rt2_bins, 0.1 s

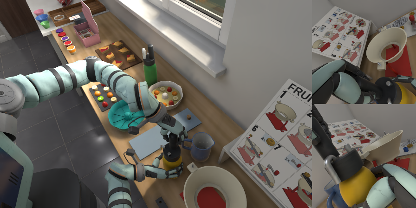R 486 127 896, 79 57 -25, 58 -81 0, 60, tips 13 4 104, 18 76 105, 3 78 105. L 490 134 1020, -1 1 -100, -90 44 1, 20, tips 13 -23 104, 18 -56 105, 3 -56 105. Base. Camera 407 -189 1594, 8 65 -76, 98 -21 -7

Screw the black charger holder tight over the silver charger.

0 128 128 128 128 128 128 112 128 128 128 128 128 128 128 128 128 127 128 128 128 129 87 237 128 128 128 128 128 128 128 128 128 128 128 128
